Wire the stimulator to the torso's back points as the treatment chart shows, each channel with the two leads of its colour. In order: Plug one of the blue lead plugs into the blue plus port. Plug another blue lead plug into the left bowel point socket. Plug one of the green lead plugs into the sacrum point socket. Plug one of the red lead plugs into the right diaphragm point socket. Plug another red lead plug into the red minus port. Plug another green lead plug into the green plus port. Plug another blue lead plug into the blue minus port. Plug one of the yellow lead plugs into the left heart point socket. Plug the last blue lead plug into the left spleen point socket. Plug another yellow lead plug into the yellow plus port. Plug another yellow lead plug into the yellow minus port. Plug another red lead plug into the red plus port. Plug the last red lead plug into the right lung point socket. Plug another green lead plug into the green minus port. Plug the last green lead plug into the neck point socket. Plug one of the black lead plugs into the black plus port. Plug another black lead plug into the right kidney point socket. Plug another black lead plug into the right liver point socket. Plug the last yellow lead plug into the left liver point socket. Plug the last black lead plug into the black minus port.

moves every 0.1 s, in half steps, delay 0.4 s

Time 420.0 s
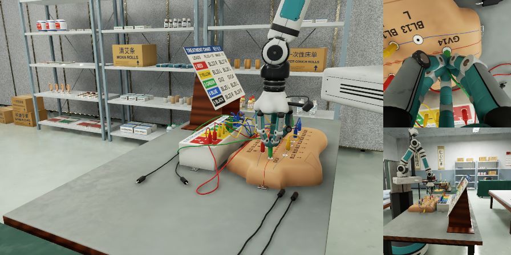C515 R554569458500600500400500508003t500488646i507498645m505506647r493506647l493497646e592413445

R503500500r508493495l507503496
R504502498t500506497i493502496m493491494r508492494l508503495
R506506499t500507497i491502495m492490493r509491493l509504495
R506510499t500508496i490503494m491489492r510490492l511504494
R506514499t500509495i489503493m490488491r511489491l512504493
R503516500t500510494i488504492m490487490r512488490l513505491
R503516500t500511494i486504491m489486489r512487489l514505491
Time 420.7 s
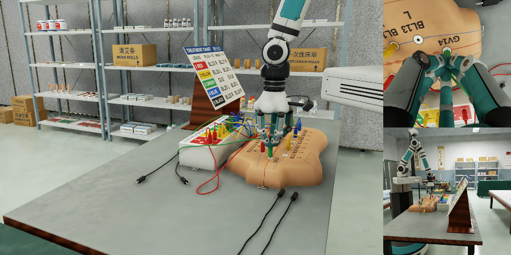C515 R554569458500600500400500508004t500488647i507498646m506507648r493506648l492497646e592413445

R503512500t500511494i485505491m488486489r513486489l515506490
Rt500512493i484505490m488485488r514486488l517506489
Rt500513492i483505489m487484487r514485487l518507488
Ri482506488m486483486r515484486l519507487
Ri483506488m487484486r515485486l518507487
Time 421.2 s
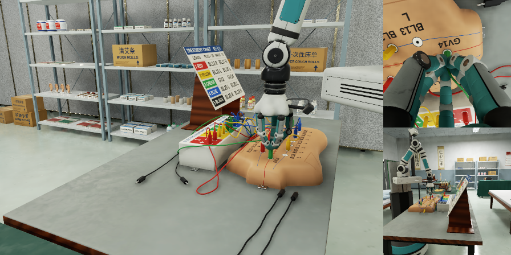C515 R554571458500600500400500508002t500489646i507498646m505506647r493505647l492497646e591414445

R506508499t500506495i491503493m493492491r509493491l509504492
R506506499t500496498i505498498m502504497r500505497l496499498
Rt500491501i512496501m507511500r495512500l488497501
R503494500i514495502m507511501r494512501l488496502
R502466501m506510502l491497502
R497438500500502500500t500498500i505498501m503504501r498504501
R486418499500508500500m500501500
R464414497500516500500i499500500
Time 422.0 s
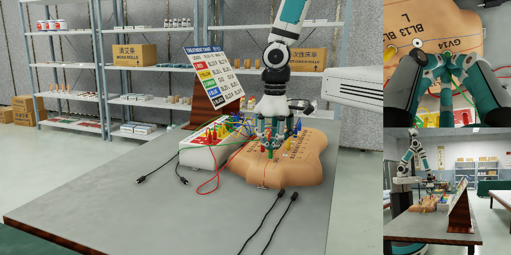C515 R555572458500600500400500508014t500483646i513496645m509511645r491511645l487496645e591414445

R428434493500522500500
R400460493500526500500r500499500
R385484492498528499500
R383496492499530502500
R384498493499528502500
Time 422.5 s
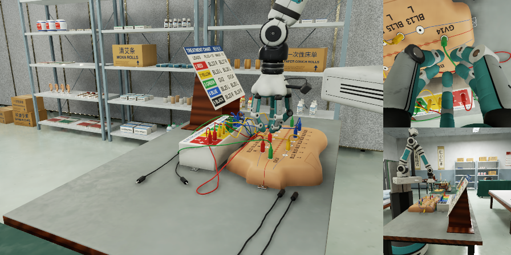C515 R549554458500600500401500516026t500480646i520493646m512517647r488517647l480493647e603407440

R385498492499528502500
R384500491500528503500
R388510492502528501500
R400534493500528500500
R420564494499528502500
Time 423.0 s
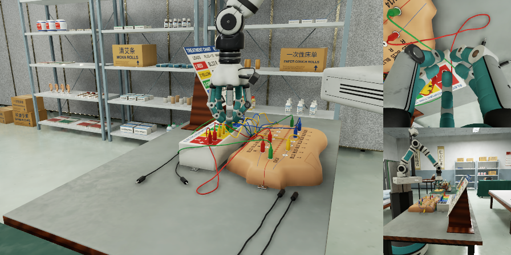C515 R517550456501600500409501542025t500480646i520494646m512517647r488517647l480493647e585417440

R453592495500528503500
R483604499500528503500
R500598500500528503500
R504580501500526503500
R503560500500518503500
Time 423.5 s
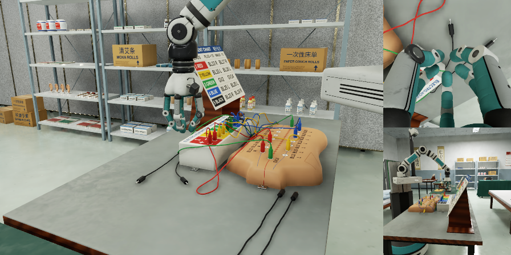C515 R489561453501600500424501565025t500480646i520494646m512517647r488517647l480493647e566436441

R503540500500510503500
R504518498
R503502500502502501500
R503498500
R503498500500500500500
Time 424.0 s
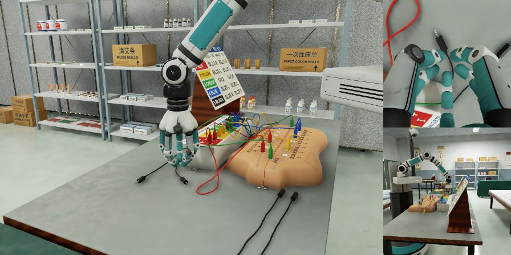C515 R488583453500600500440500580025t500480646i520494646m512517647r488517647l480493647e558448442

Rt500487500
hold
Rt500486500
Rt500488500
Rt500492500
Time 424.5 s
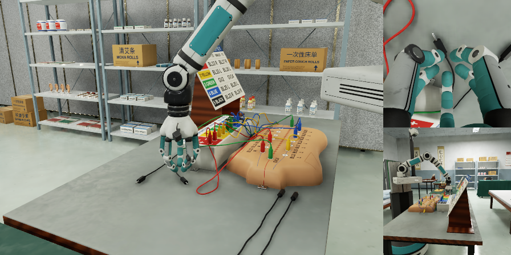C515 R488585454500600500441500581025t500479646i520494646m512517647r488517647l480493647e558448442

hold
hold
hold
hold
hold
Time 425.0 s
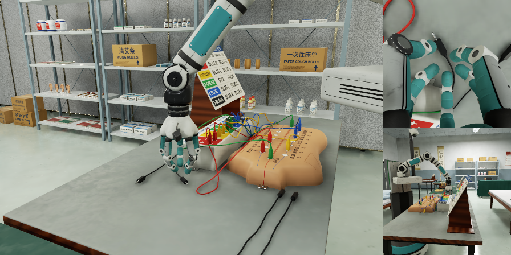C515 R488585454500600500441500581039t500459646i520494646m512517647r488517647l480493647e558448442

R506506499500512500500
R507514498498522499500
R510520498497526500500
R510518498497524500500
R507520498498514499500
R503520500
R503518500
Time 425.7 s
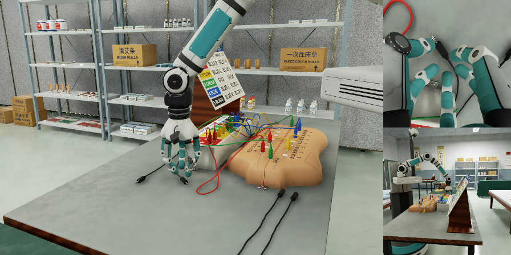C515 R489588453500600499452501588039t500459646i520494646m512517647r488517647l480493647e558450443

R501510498
R501504498
hold
hold
Rt500501500m496494500r504495500
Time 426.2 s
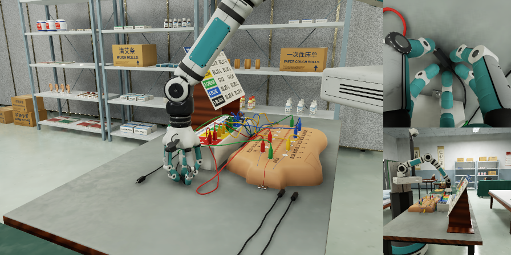C515 R490593453501600498458502591039t500459646i520494646m512517647r488517647l480493647e556453443

hold
Rt500502500
Rr503496499
Rr501499499
Rt500500499
Rt500499499
